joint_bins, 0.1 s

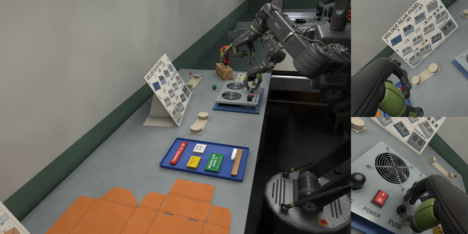R joints 85 26 -100 133 40 -97 107, 381 -46 82, 7 -1 -100, 100 -1 7, 24, tips 15 27 124, 23 66 126, 6 67 125, -10 40 66, -22 39 59. L joints 127 69 -90 122 91 -90 54, 404 267 329, -1 -1 -100, -100 1 1, 61, tips 14 -6 125, 19 -31 88, 4 -132 119, -9 -33 67, -19 -34 62. Torso joints 425. Base. Camera 239 1443 690, 34 -81 -47, -93 -35 -7

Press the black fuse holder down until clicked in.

128 128 128 128 128 128 128 60 128 130 128 128 126 128 128 126 128 128 128 128 128 128 128 128 128 128 128 128 128 128 162 128 128 128 128 128 128 128 128 128 128 128 128 128 128 128 128 128 128 128
